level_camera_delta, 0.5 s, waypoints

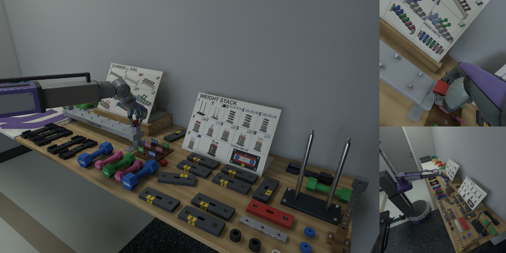R -257 502 1134, -7 100 -4, 53 7 84, 21, tips 16 29 122, 24 66 123, 6 64 121, -8 29 67, -17 31 60. Base. Camera 630, 1 41 91, 100 -2 0

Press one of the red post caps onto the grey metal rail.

R499487499499500501484t500503499i500496499m500500500r500501501l501501504 B500500500
